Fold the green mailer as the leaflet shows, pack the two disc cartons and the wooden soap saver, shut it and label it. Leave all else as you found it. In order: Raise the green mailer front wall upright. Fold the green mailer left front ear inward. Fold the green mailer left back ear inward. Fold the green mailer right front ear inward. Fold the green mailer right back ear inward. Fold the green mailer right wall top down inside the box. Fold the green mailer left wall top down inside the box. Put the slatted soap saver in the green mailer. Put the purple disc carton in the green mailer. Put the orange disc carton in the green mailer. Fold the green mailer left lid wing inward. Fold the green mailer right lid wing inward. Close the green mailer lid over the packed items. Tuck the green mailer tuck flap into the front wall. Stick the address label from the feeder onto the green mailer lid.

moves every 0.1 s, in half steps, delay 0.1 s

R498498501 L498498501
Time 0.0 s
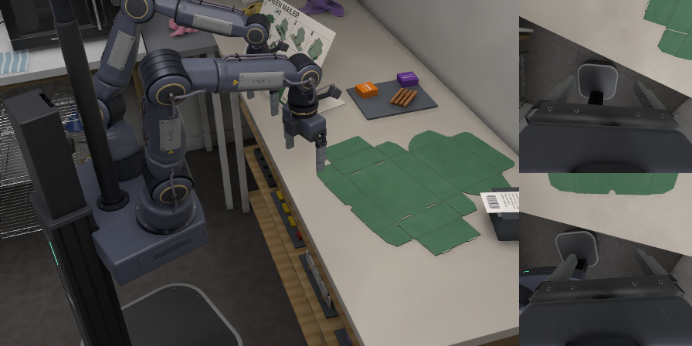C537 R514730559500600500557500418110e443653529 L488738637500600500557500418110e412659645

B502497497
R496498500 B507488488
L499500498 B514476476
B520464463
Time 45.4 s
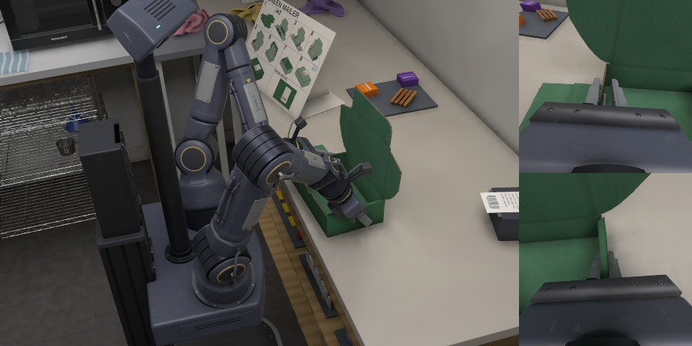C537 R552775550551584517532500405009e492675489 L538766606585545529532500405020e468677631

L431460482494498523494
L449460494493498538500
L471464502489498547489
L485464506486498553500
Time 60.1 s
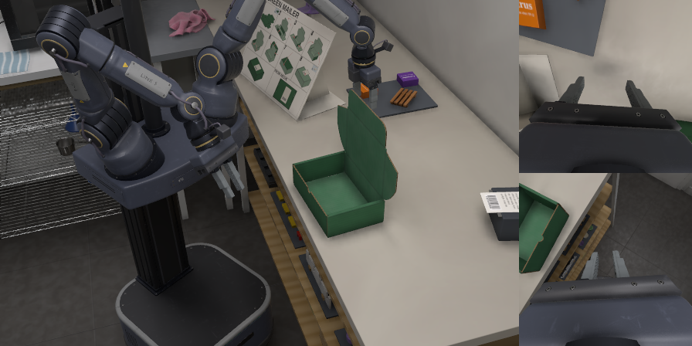C537 R472740542541585467438500422026e388639559 L568755663506600502544499410078e504646669

L599508574497464504500
L587508585497460504500
L579508596499456503503
L570508601498456501500
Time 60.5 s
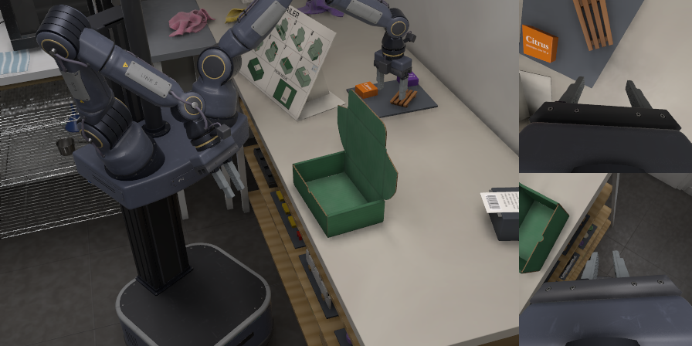C537 R472740542541585467438500422026e388639559 L589757679501600501566500425078e520660669

L559508593498462501500
L537504564499474498500
L515500528
L503496505501498497500
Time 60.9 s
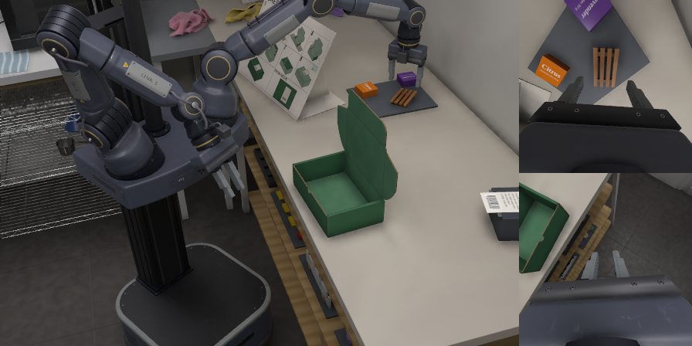C537 R472740542541585467438500422026e388639559 L601760697499600500583500445081e530675676

hold
hold
hold
L497496499500500500500
L497502499500500500497
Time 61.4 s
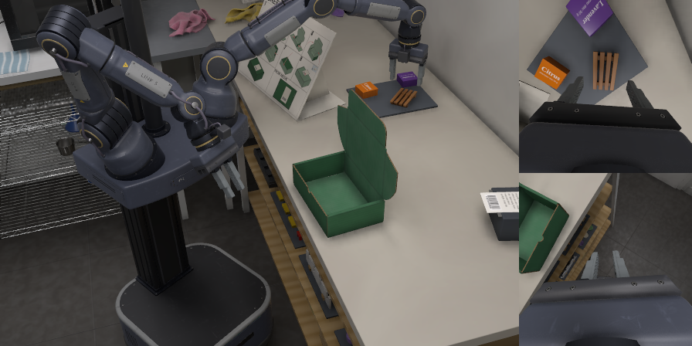C537 R472740542541585467438500422026e388639559 L602760698500600500584500446081e531676676

L497532499500498500500
L495566498
L497576499500498500497
L497564499
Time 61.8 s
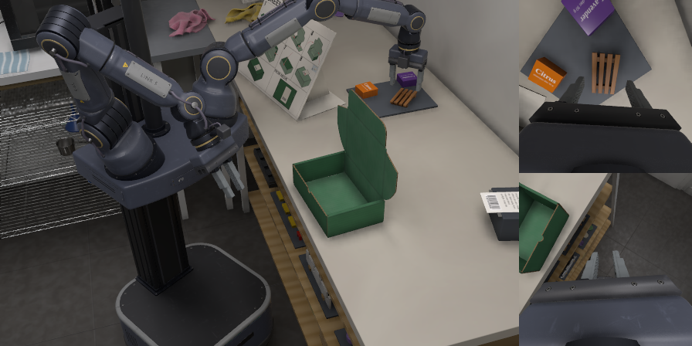C537 R472740542541585467438500422026e388639559 L602767697500600500584500446078e532679676

L497538499499500498497
hold
L497498499
L497498499502500499497
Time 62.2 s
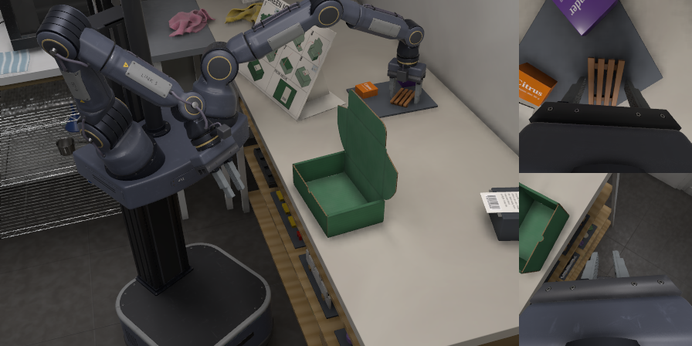C537 R472740542541585467438500422026e388639559 L602776697500600499585500447073e534683676

hold
L498496501500500500497
L498496501
L497498499500500500497
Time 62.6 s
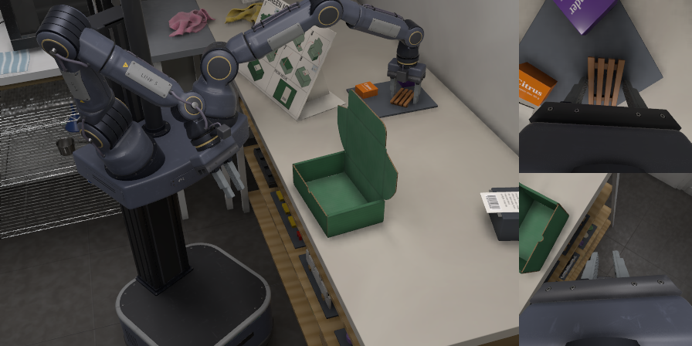C537 R472740542541585467438500422026e388639559 L602776697500600500585500447067e534683676

hold
L496498500500500500497
hold
L498496501500500500497
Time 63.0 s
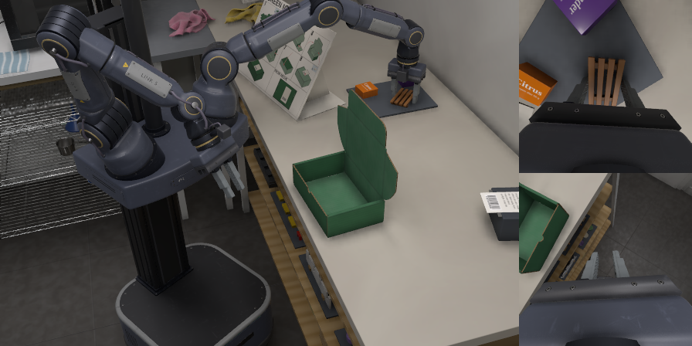C537 R472740542541585467438500422026e388639559 L602776697500600500585500447061e534683676

hold
L497498499500500500497
hold
L497498499500500500497
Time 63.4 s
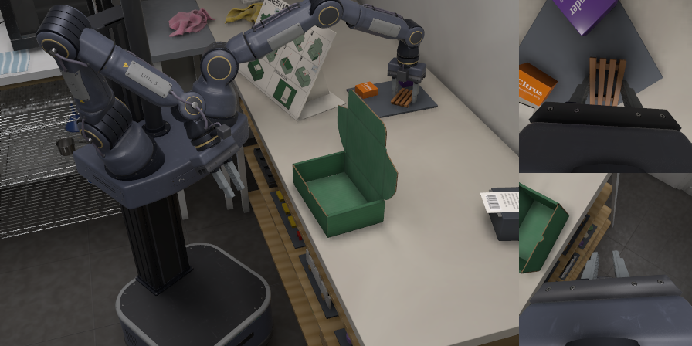C537 R472740542541585467438500422026e388639559 L602776697500600500585500447056e534683676

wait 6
L496496497
hold
hold
hold
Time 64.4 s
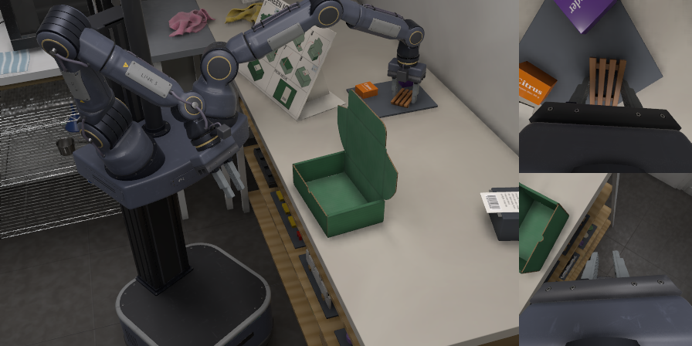C537 R472740542541585467438500422026e388639559 L602776697500600500585500447056e534683676

L496456500
L490418490500504500500
L472412456499516498500
L447436419500528500500
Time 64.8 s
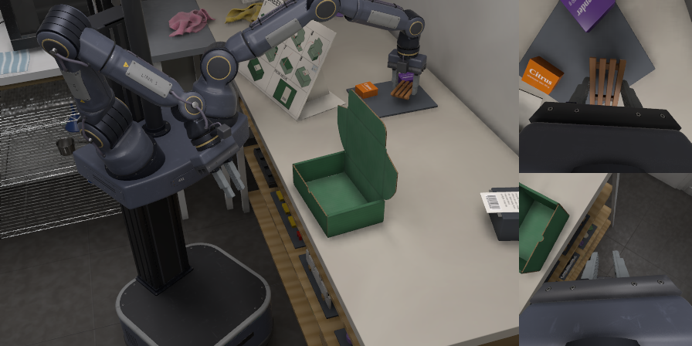C537 R472740542541585467438500422026e388639559 L601766695500600500583500445056e532678675

L431458397500534500500
L419470396500534500500
L404476406500532500500
L394480421500528500500
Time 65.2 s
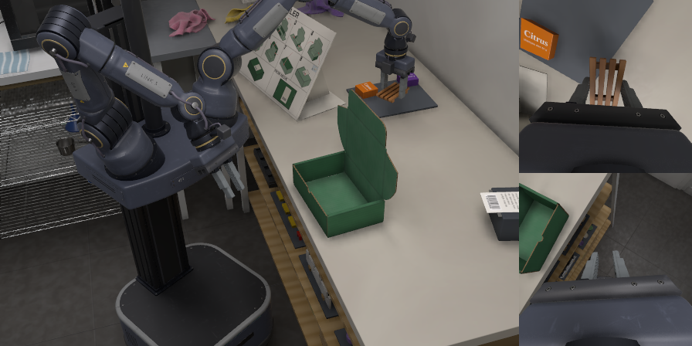C537 R472740542541585467438500422026e388639559 L586757674501600500568500426056e520660668

L383486431501524502500
L374488439501522502500
L370490449498518501500
L366490454498518501500
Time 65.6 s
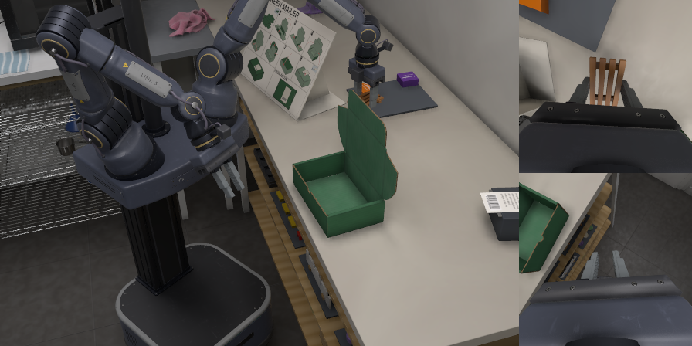C537 R472740542541585467438500422026e388639559 L561755660501600500554500416056e504646668

L368492458501518502500
L367492456501516502500
L367492451499516503500
L376492442498516501500
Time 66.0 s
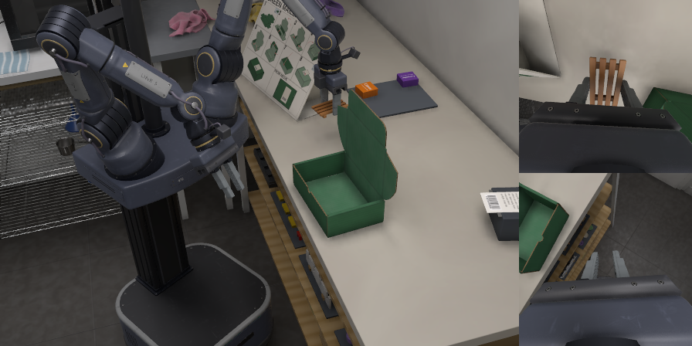C537 R472740542541585467438500422026e388639559 L534753651501600500543500410056e488638676

L398492421501514502500
L427494398501512502500
L472498381501508502500
L507500369
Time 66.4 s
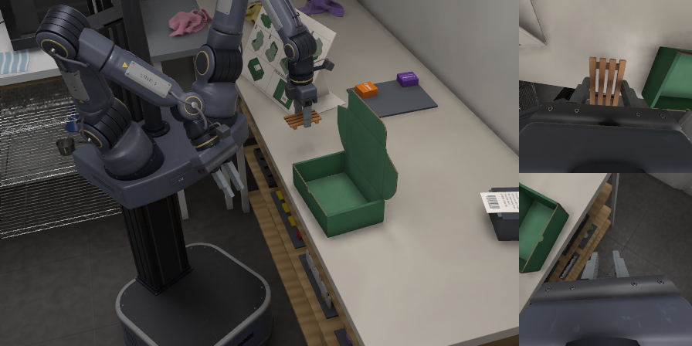C537 R472740542541585467438500422026e388639559 L515752633501600500533500406056e483637678

L532500367498502501500
L544500367
L548500370
L547500372
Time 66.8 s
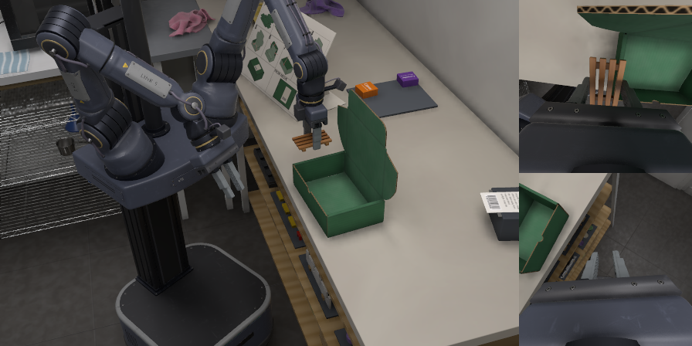C537 R472740542541585467438500422026e388639559 L522752605500600501532500405056e492640657

L548500370
L548502374
L547502377e534560411
L542502389
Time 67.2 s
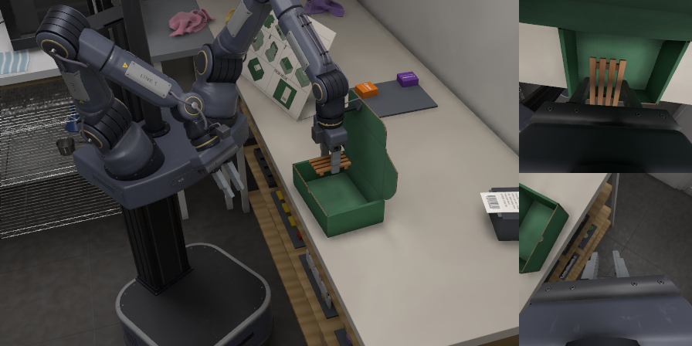C537 R472740542541585467438500422026e388639559 L532752578500600500532500405056e499649637

L527500428
L512498468
hold
hold
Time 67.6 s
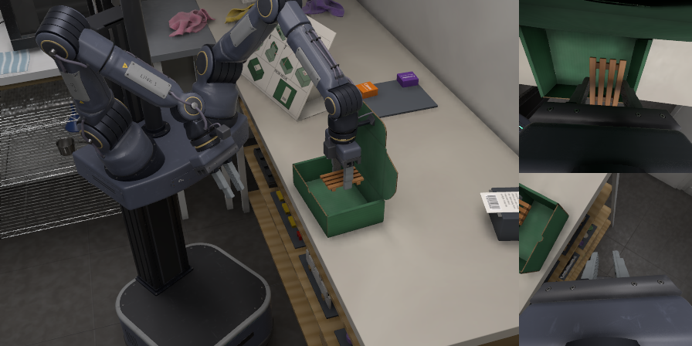C537 R471740542541585467438500422026e388639559 L537753565500600500532500405056e503657625

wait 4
L499500503
hold
hold
L499498503
hold
L501504502
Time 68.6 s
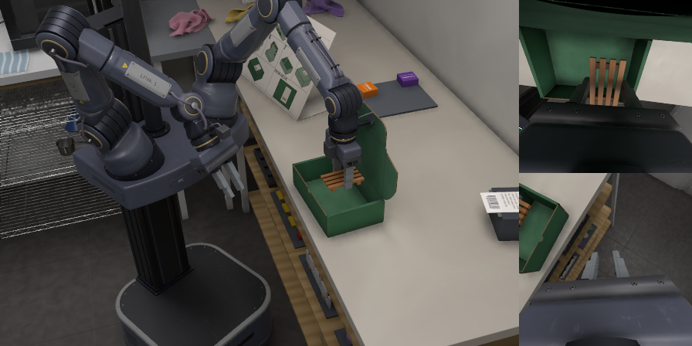C537 R472740542541585467438500422026e388639559 L538753565500600500532500405056e503657625

L503538501
L504576500
L503596501
L501594502
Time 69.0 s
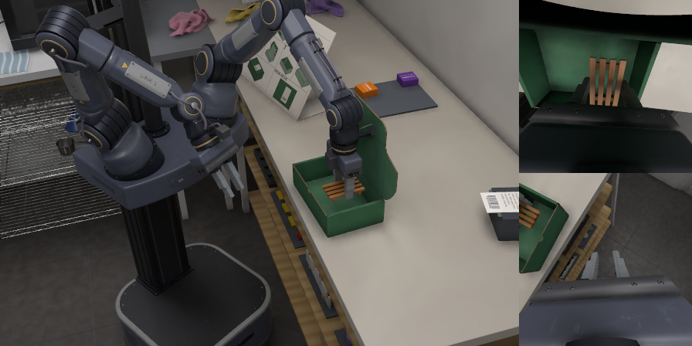C537 R472740542541585467438500422026e388639559 L538764565500600500532500405056e505661623

L499570503
L499542503500500500513
L498516501
hold
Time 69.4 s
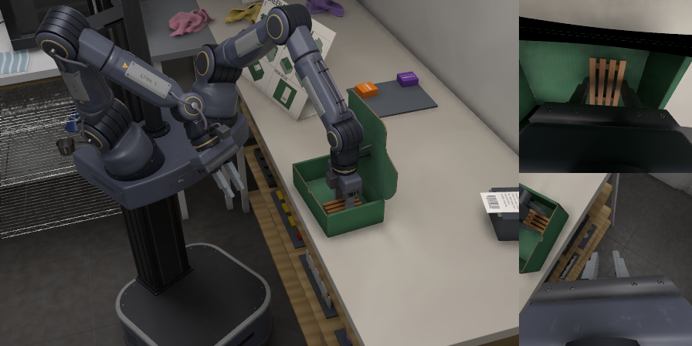C537 R472740542541585467438500422026e388639559 L539777565500600500532500405056e508668618

hold
hold
hold
L498450501
L497402504
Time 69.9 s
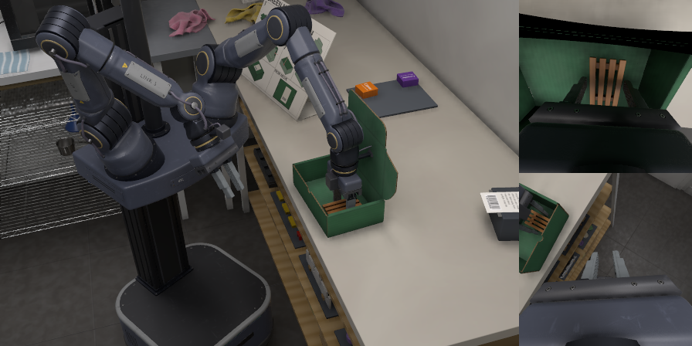C537 R472740542541585467438500422026e388639559 L539777565500600500532500405069e508669617

L493384520501500497500
L484402545502500495500
L469438578503500489500
L457474610504500486500
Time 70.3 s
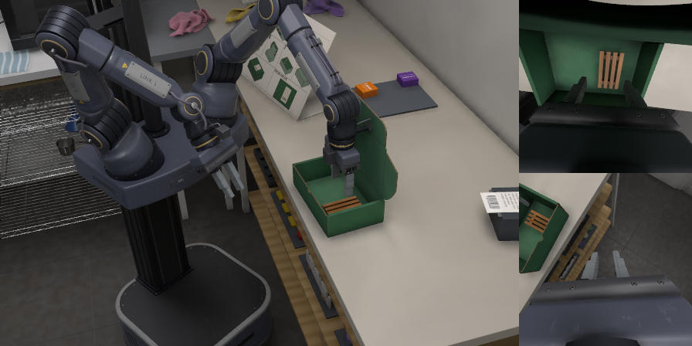C537 R471740542541585467438500422026e388639559 L537757569502600500532500405069e502656626

L451494624506500485500e460442578
L451496629506500485500
L453496628506500485500
L451496629506500485500
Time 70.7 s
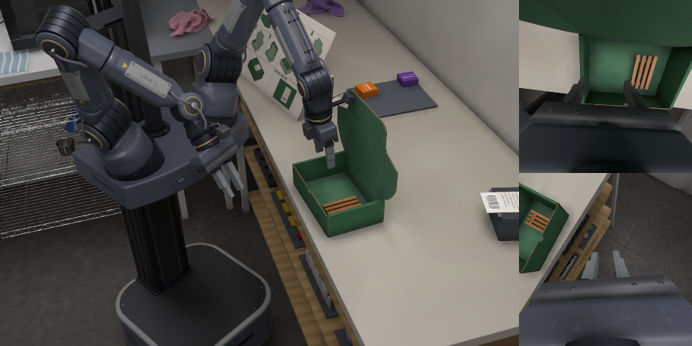C537 R471740542541585467438500422026e388639559 L528753593512599503532499405069e493643643

L449496625508500485500
L451496629508500485500
L466496630506500485500
L488498629507500487500
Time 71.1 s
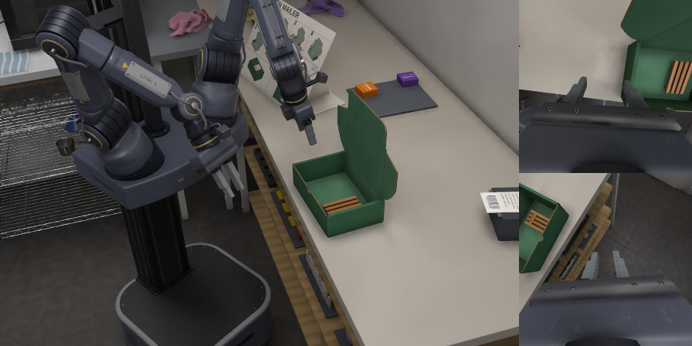C537 R471740542541585467438500422026e388639559 L518752620524597507532499405069e483636662

L527500617506500490500
L565500604504500491500
L599502583503500494500
L619504561503502496500
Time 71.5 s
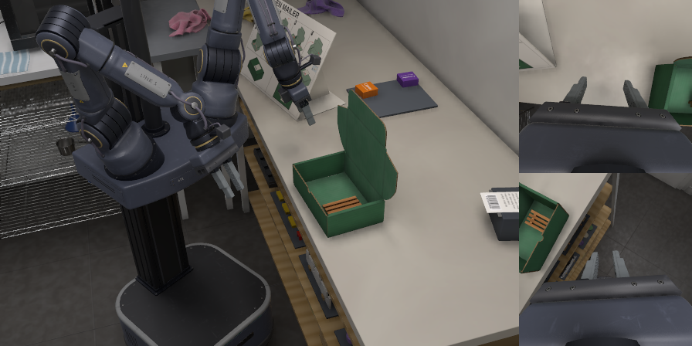C537 R472740542541585467438500422026e388639559 L522753644531595509531499405069e479637682

L628504547
L630502543502502499500
L633502544502502499500
L629504542
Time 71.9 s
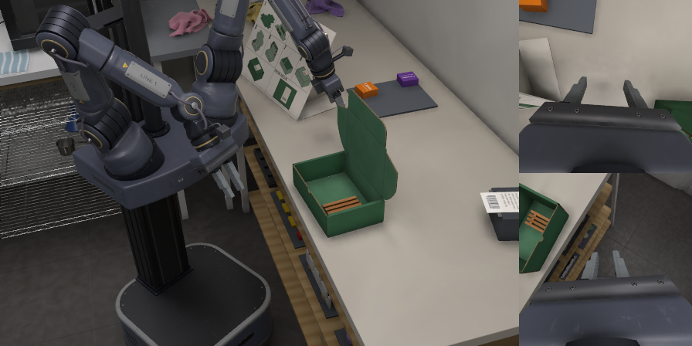C537 R472740542541585467438500422026e388639559 L548754655532594510530500405069e486637673

L628504544501502497500
L628504547499504498503
L620504554
L613504566499504498504
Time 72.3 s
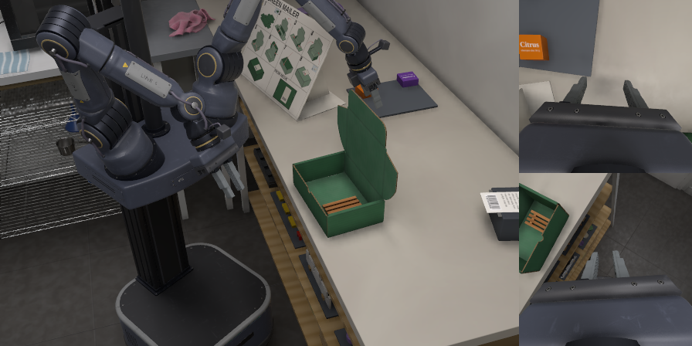C537 R472740542541585467438500422026e388639559 L575755665532594510528500404069e501644668

L602506584
L588506600502504499500
L564506611500504500500
L547504620499504498505
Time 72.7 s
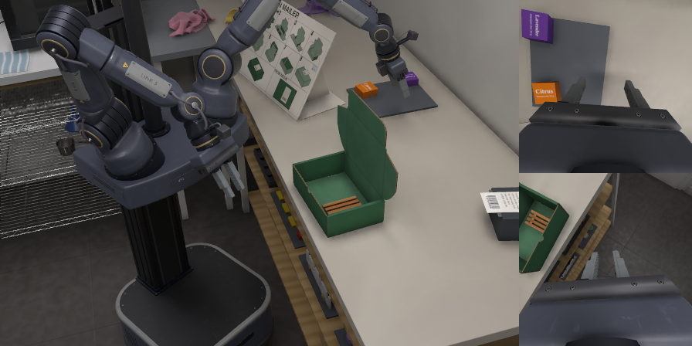C537 R472740542541585467438500422026e388639559 L597756682532594509526500403073e514655673

L534504630499504498500
L524504628499504498500
L520504630502504499500
L517504616502504499500
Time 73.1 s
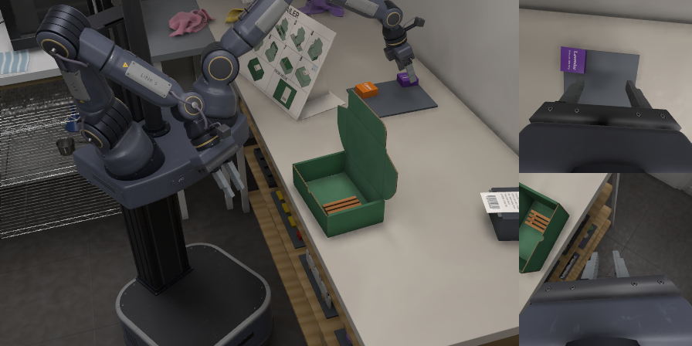C537 R472740542541585467438500422026e388639559 L605758708533594507523499403078e520664686

L509502572
L503498530499500498503
L498496505
hold
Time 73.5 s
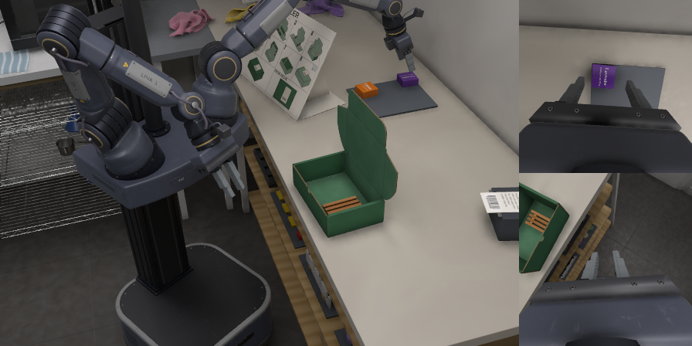C537 R472740542541585467438500422026e388639559 L608759725533594507522500402078e522671694

hold
hold
hold
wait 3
L496496497
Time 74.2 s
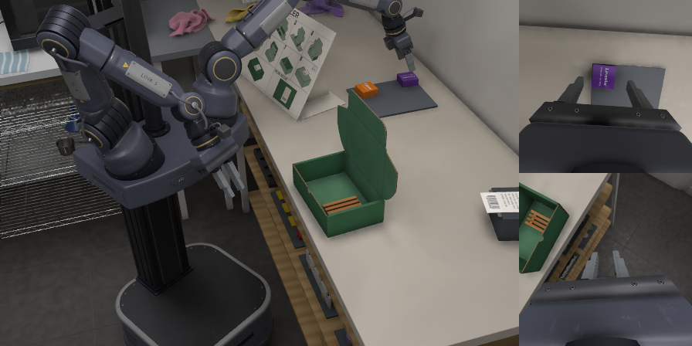C537 R472740542541585467438500422026e388639559 L608759725533594507522500402081e522671694

hold
hold
hold
L494532501500502500497
L492568502
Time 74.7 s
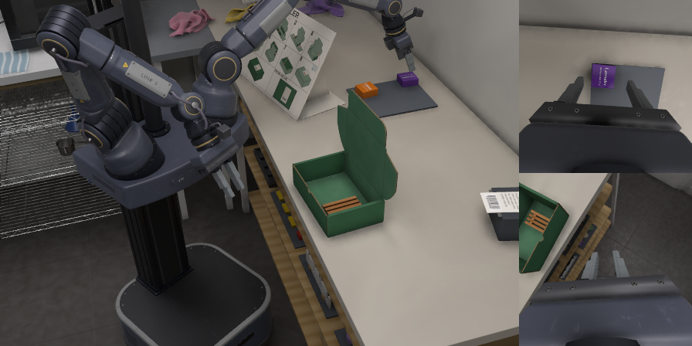C537 R472740542541585467438500422026e388639559 L608759725533594507522500402081e522670694

L494582501500502500500
L496568500
L496536500502500499497
L496510500
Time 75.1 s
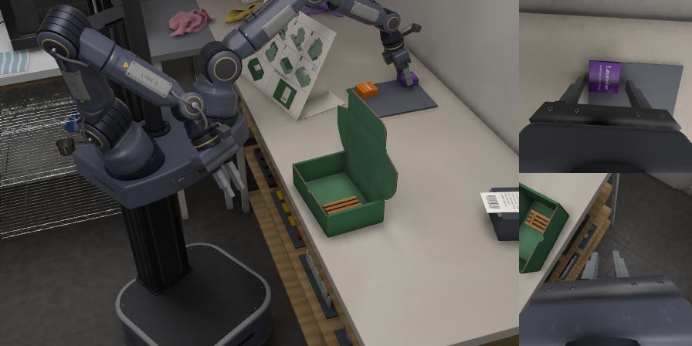C537 R472740542541585467438500422026e388639559 L607773725533594507520500402078e525677696

hold
L497498499500500500497
hold
L498498501500500500497
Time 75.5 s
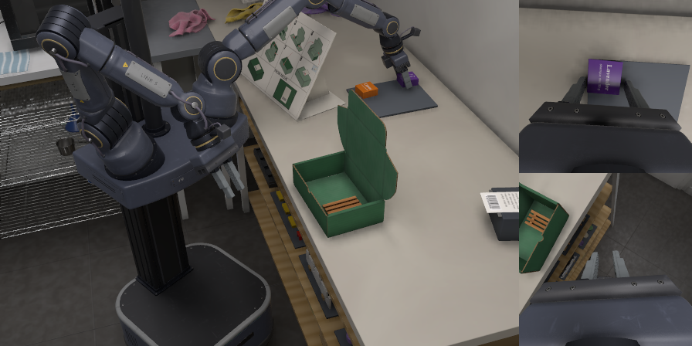C537 R472740542541585467438500422026e388639559 L607775725534594507521500402072e526678696

hold
L497496499500500500497
L497496499
L497498499500500500497
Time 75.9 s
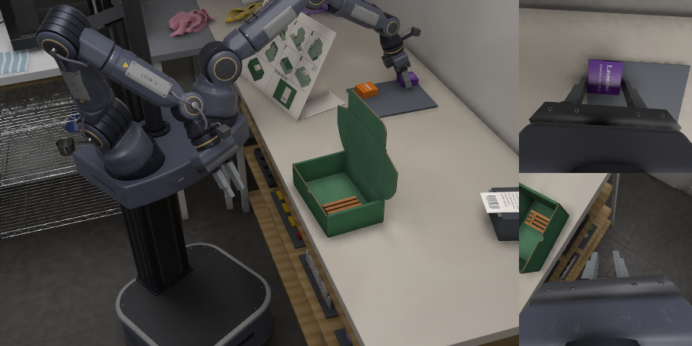C537 R472740542541585467438500422026e388639559 L607775725533594507521500402066e526678696

hold
L497498499500500500497
hold
L498496501499500498497
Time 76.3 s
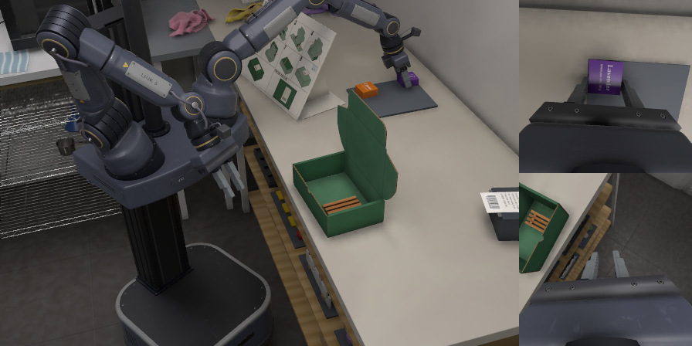C537 R472740542541585467438500422026e388639559 L607775725533594507521500402060e526678696

hold
L496498500500500500497
hold
L497498499
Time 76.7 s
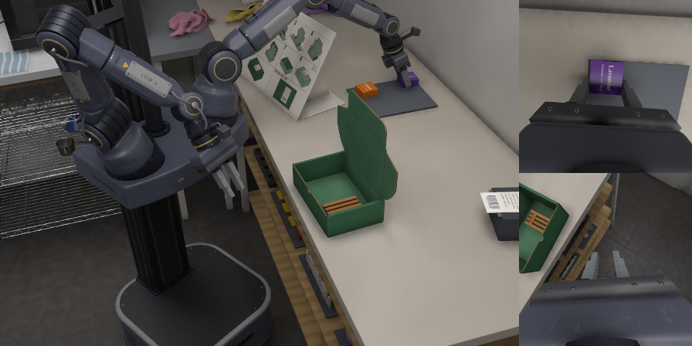C537 R472740542541585467438500422026e388639559 L607775725534594507521500402056e526678696

hold
hold
L496458497
L496420488
L492416452
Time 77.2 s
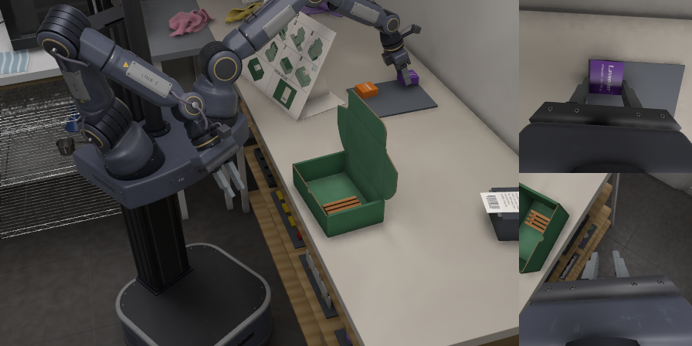C537 R472740542541585467438500422026e388639559 L607770724534594507521500402055e525676696

L483442409500498500500
L479466382500496500500
L478478375500496500500
L470484373500496500500
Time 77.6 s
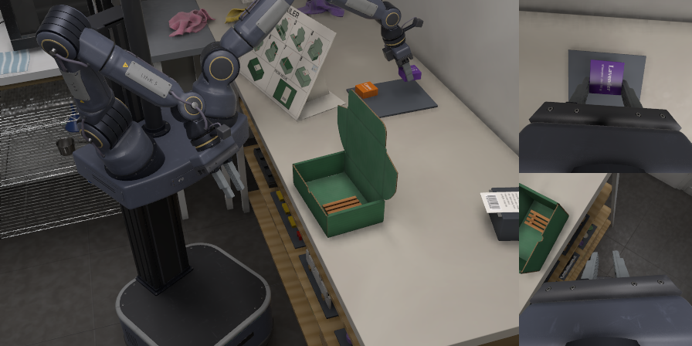C537 R472740542541585467438500422026e388639559 L604759705533594508522500403055e520664686

L461486378500494500500
L445484382
L429484390500496500500e457454458
L410486405500496500500
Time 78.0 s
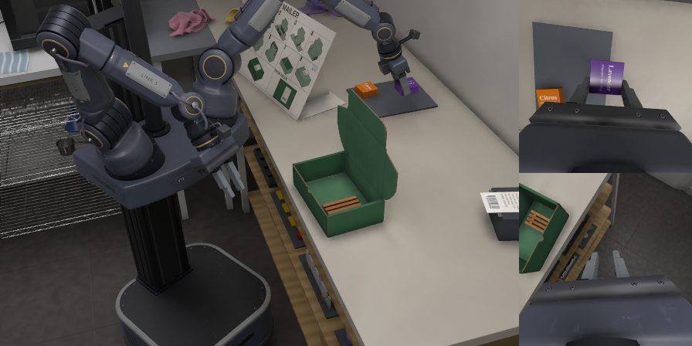C537 R472740542541585467438500422026e388639559 L595757679533594509525500403055e514655673

L396488417
L383490436498496501500
L379492449
L374492457500498500500
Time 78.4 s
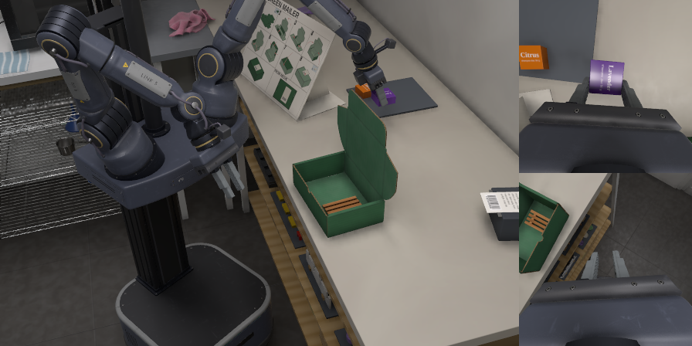C537 R472740542541585467438500422026e388639559 L573755663533594509528500404055e501644668

L373492459501498502500
L372492460501496502500
L374494461
L371494458500496500500
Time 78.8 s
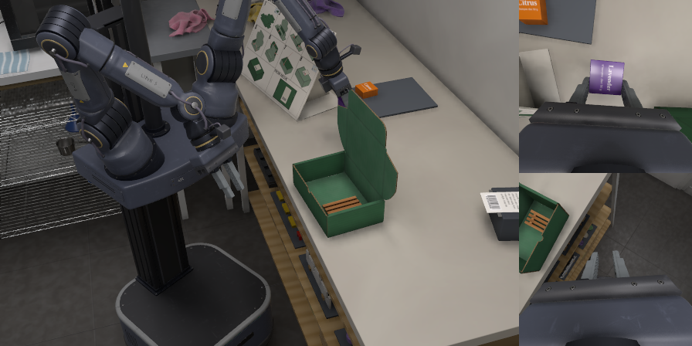C537 R472740542541585467438500422026e388639559 L547753655533594510530500404055e486637671

L373494455
L382492441
L400492424500498500500
L442494402
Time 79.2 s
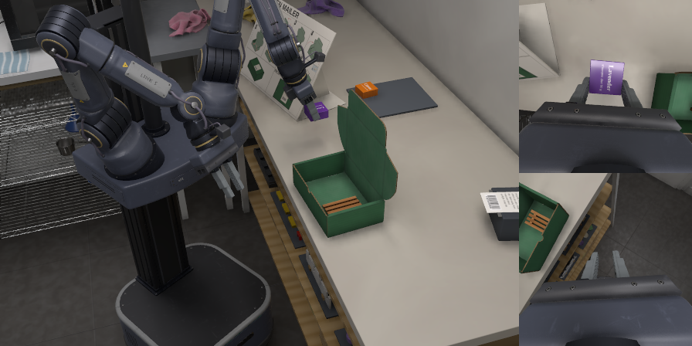C537 R472740542541585467438500422026e388639559 L522752643533594510531500405055e479636681

L484498381
L521498370499498503500
L542498375
L554500380
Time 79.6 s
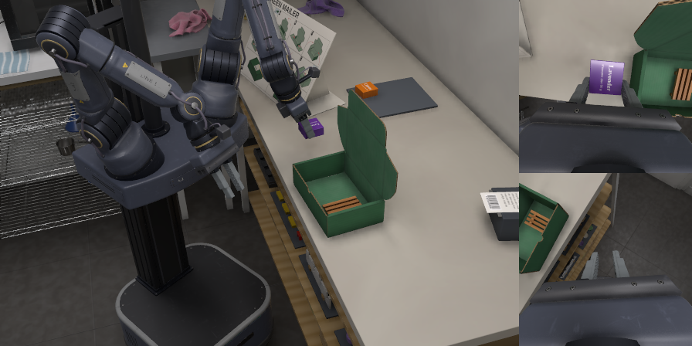C537 R472740542541585467438500422026e388639559 L520752619533594511532500405055e480635660

L556500381
L556500381
L550498396
L533498430
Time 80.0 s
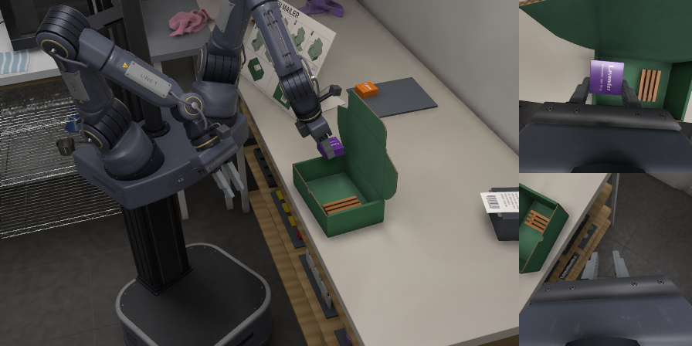C537 R472740542541585467438500422026e388639559 L532752594532594511532500405055e485641639

L513498470
hold
hold
hold
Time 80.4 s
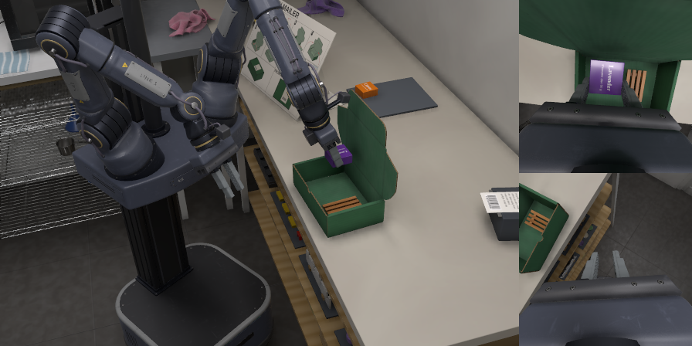C537 R471740542541585467438500422026e388639559 L535752588532594511532500405055e487644632

hold
hold
hold
L500500504
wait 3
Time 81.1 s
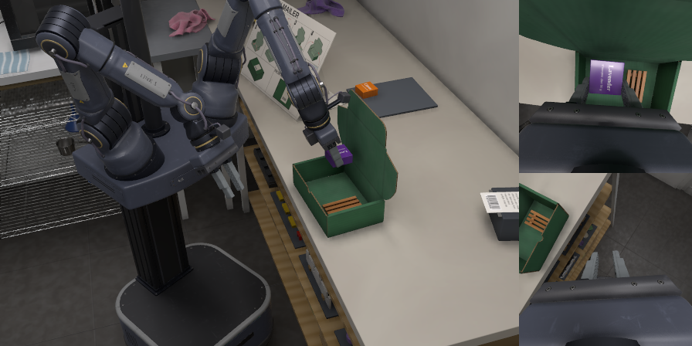C537 R472740542541585467438500422026e388639559 L535752588532594511532500405055e487644633

L499538503e513516477
L499580503e519534451
L499602503e519546435
L500592500e514546438
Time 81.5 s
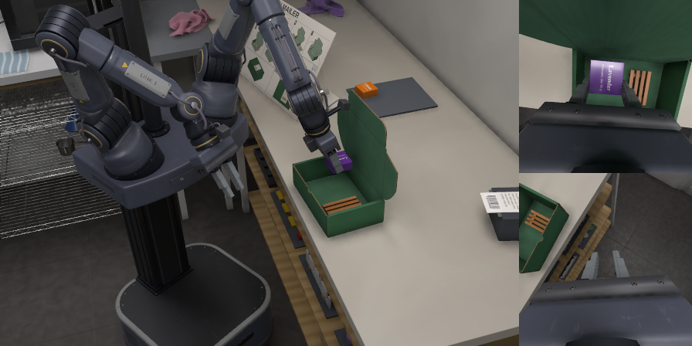C537 R471740542541585467438500422026e388639559 L535760588532594511532500405055e489647628

L498566501e511536453
L496544502500500500513e506526469
L499518503e504512486
L499506503e503506496
